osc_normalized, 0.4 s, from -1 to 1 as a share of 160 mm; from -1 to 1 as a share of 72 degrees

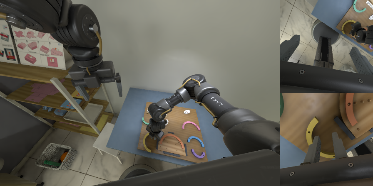R 348 -147 892, 0 0 -100, -77 -64 0, 26. L 378 81 1349, 0 0 -100, 0 -100 0, 110. Base. Camera 129 -14 1604, 68 -11 -73, -16 -99 0

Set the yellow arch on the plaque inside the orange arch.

[0.009, 0.296, -0.028, -0.002, 0.001, 0.263, 0.53, 0.000, 0.000, 0.000, 0.000, 0.000, 0.000, -1.00, 0.000, 0.000, 0.000]
